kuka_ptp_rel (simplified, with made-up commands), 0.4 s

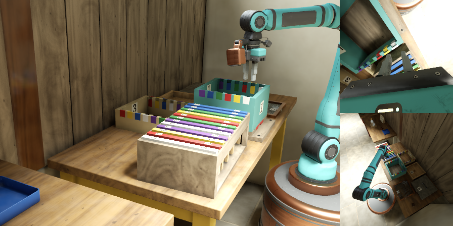R joints -27 -13 107 1 88 -19, 465 211 275, -3 1 -100, -72 69 3, 27. Camera 673 1708 609, 7 -94 -32, -100 -9 3

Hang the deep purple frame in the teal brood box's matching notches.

PTP_REL {A1 -4.65, A2 8.03, A3 -6.48, A4 -0.33, A5 -1.91, A6 19.51}
